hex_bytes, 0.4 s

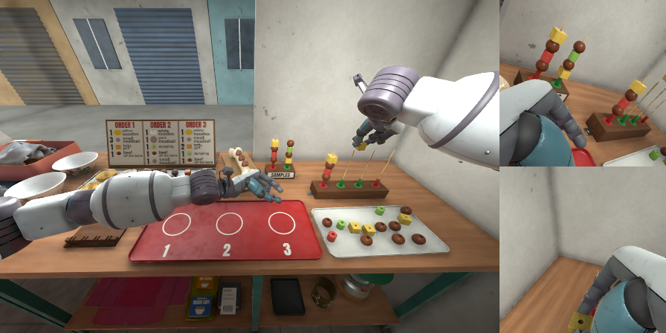R 392 253 525, -6 86 50, 99 0 11, 8, tips 21 38 153, 24 78 154, 9 56 79. L 96 405 431, 87 44 -22, -23 -3 -97, 16, tips 21 -32 153, 23 -83 155, 8 -54 92. Base. Head 10 34. Camera 513, 0 56 83, 100 0 0

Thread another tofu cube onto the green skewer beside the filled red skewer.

8477FD8D881B80780EFFF8107FF808800800800800800800800800800800800800DD8800800800800800800800800800800800800800800
